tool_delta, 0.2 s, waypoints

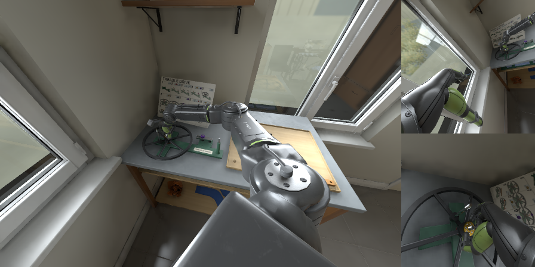R -203 549 580, 4 99 -11, -62 11 78, 17, tips 16 25 107, 17 68 107, 6 45 64, -10 43 58, -21 41 52. L -319 117 -161, -10 97 24, 35 26 -90, 96, tips 15 12 123, 21 -106 124, 4 -106 125, -13 -107 122, -28 -104 102. Base. Head -48 42. Camera 617, 0 67 74, 100 0 0

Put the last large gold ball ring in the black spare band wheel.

R500501511500500500485t500503498i501495498m500500500r500500500l500500500 L500500500500500500500 B500500500
